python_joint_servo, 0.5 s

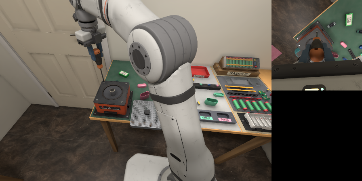R joints -45 26 66 0 88 165, 469 407 267, 0 0 -100, 86 -51 0, 31. Torso joints 352. Base. Head 8 48. Camera 1 161 580, 66 9 -74, 14 -99 0
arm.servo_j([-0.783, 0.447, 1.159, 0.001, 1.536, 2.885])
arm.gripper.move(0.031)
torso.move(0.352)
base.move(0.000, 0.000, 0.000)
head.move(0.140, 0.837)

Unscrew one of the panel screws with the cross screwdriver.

arm.servo_j([-0.782, 0.445, 1.171, -0.002, 1.520, 1.845])
arm.gripper.move(0.022)
